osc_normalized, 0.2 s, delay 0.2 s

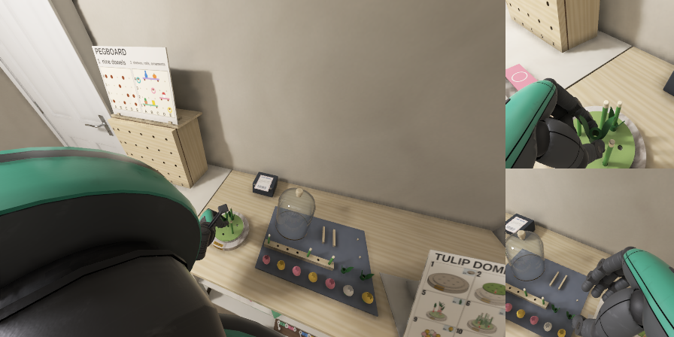R 420 -161 480, -18 38 -91, 91 42 -1, 30, tips 15 24 125, 21 69 126, 4 70 125, -12 70 122, -28 72 109. L 280 405 147, 61 -6 -79, -11 -99 -1, 4, tips 16 -33 124, 16 -59 126, 7 -44 66, -10 -42 59, -22 -40 53. Base. Head 42 38. Camera 66 58 714, 58 53 -62, 67 -74 0

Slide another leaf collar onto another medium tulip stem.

[0.000, 0.000, 0.000, 0.000, 0.000, 0.000, 0.38, 0.000, 0.000, 0.000, 0.000, 0.000, 0.000, 0.000, 0.000, 0.000, 0.000, 0.000, 0.000, 0.000, 0.000, 0.000, 0.023, -0.012, -0.007, 0.000, 0.000, 0.000, 1.00, 0.000, 0.000, 0.000, 0.000, 0.000, 0.000, 0.000, 0.000, 0.000, 0.000, 0.000, 0.000, 0.000, 0.000, 0.000, 0.000, 0.000, 0.000, 0.000, 0.000]
